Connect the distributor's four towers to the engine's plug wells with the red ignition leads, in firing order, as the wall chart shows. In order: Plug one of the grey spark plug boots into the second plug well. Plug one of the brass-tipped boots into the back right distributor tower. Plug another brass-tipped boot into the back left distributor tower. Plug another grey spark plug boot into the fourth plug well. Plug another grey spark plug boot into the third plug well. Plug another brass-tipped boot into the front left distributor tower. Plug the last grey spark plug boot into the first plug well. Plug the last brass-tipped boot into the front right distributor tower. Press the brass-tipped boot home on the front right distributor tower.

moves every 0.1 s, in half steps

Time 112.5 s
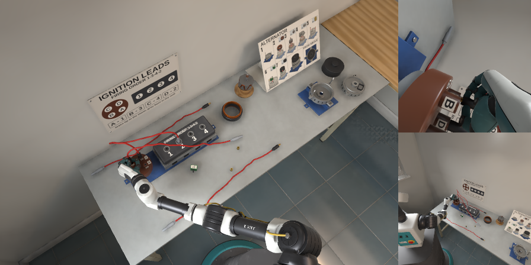C565 R420806357500534594400499501002t513534605i518558609m507545562r490543556l478542550e517776284

R503536498
R504544500
R504552500
R505552497
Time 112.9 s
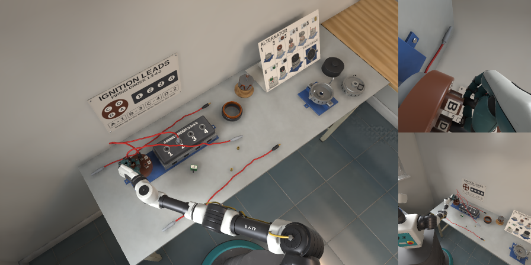C565 R420807357500533594400498501002t510535604i518558608m507545562r490543556l478542550e515774286

R506550494
R504548495
R505544497
R505530497
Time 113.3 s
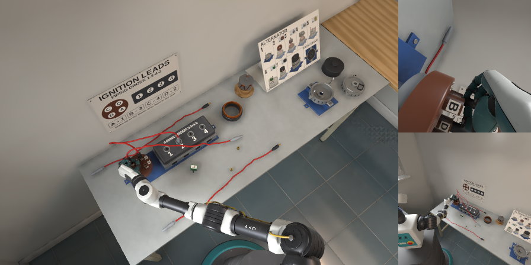C565 R420807357500534594400497501001t509535604i518558609m507545562r490543556l478542550e515773286

R505514497
R505500497
R505492497
R505490497
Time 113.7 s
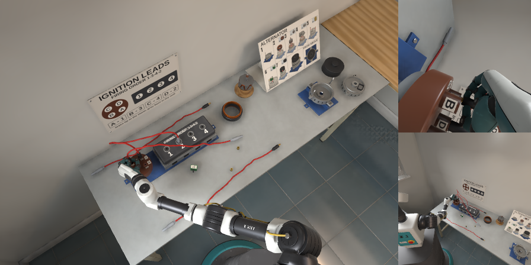C565 R420806357500535593400500500002t512535605i518558609m507545562r490543556l478542550e517776284

hold
hold
R502494496
hold
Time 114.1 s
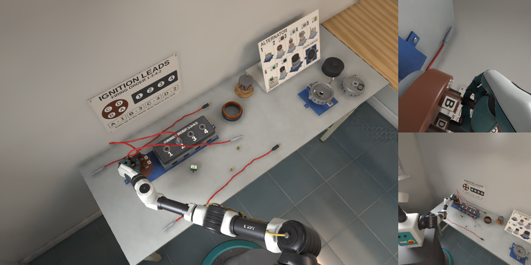C565 R421806357500535594400500500002t513534605i518559609m507545562r490543556l478542550e517776284

hold
R502506496498500501500
R502516496496500500500
R504526495490500499500
R504534495487500499500
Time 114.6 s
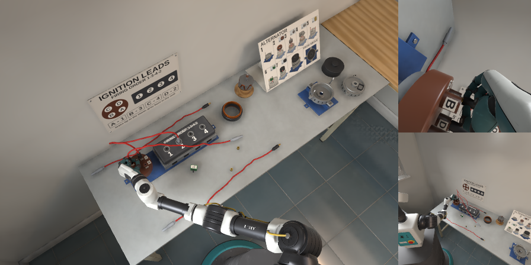C565 R421807357500537593400499500002t512535605i518559609m507545562r490543556l478542550e517776284

R503542498486500497500
R503544498486500497500
R504544495
R505544492
